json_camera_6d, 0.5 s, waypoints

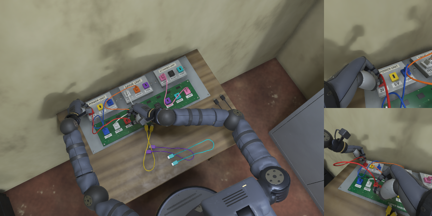R -143 56 1409, -52 53 67, -47 -83 29, 3, tips 15 35 124, 16 60 125, 7 45 63, -10 43 56, -22 42 51. L -352 3 1495, 36 11 93, 48 83 -28, 0, tips 16 -38 124, 17 -53 125, 6 -45 63, -11 -43 56, -22 -42 51. Base. Camera 1489, 3 -35 -94
{"right": {"position": [-0.143, 0.056, 1.409], "rotation": [-0.714, 0.166, -0.680, -0.472, -0.831, 0.294], "gripper": 0.003, "thumb": [0.015, 0.035, 0.124], "index": [0.016, 0.060, 0.125], "middle": [0.007, 0.045, 0.063], "ring": [-0.010, 0.043, 0.056], "little": [-0.022, 0.042, 0.051]}, "left": {"position": [-0.352, 0.003, 1.495], "rotation": [0.802, -0.543, -0.247, 0.477, 0.832, -0.282], "gripper": 0.000, "thumb": [0.016, -0.038, 0.124], "index": [0.017, -0.053, 0.125], "middle": [0.006, -0.045, 0.063], "ring": [-0.011, -0.043, 0.056], "little": [-0.022, -0.042, 0.051]}, "base": [0.000, 0.000, 0.000]}

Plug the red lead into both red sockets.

{"right": {"position": [-0.145, 0.054, 1.412], "rotation": [-0.723, 0.186, -0.665, -0.472, -0.836, 0.280], "gripper": 0.000, "thumb": [0.020, 0.067, 0.109], "index": [0.023, 0.027, 0.108], "middle": [0.007, 0.045, 0.063], "ring": [-0.010, 0.042, 0.056], "little": [-0.021, 0.042, 0.051]}, "left": {"position": [-0.357, 0.005, 1.487], "rotation": [0.803, -0.545, -0.240, 0.475, 0.830, -0.293], "gripper": 0.017, "thumb": [0.015, -0.024, 0.125], "index": [0.015, -0.069, 0.125], "middle": [0.006, -0.043, 0.073], "ring": [-0.010, -0.041, 0.064], "little": [-0.021, -0.040, 0.059]}, "base": [0.000, 0.000, 0.000]}
